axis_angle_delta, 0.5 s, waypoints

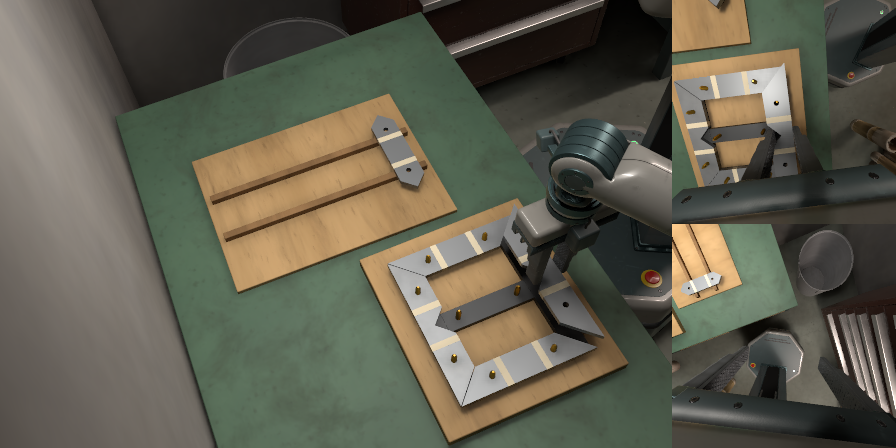R 360 -35 293, 0 0 -100, 0 -100 0, 128. L 271 537 74, 0 0 -100, -87 -50 0, 32. Base. Camera 448 1058 998, 12 -52 -84, -99 -12 -7

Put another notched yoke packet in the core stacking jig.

right position: 0.0 0.0 0.0; rotation: 0.30 -0.96 -0.01 0.1
left position: 0.0 0.0 -1.2; rotation: -0.12 0.14 -0.98 0.5; gripper: 2.3
base: 0.0 0.0 0.0
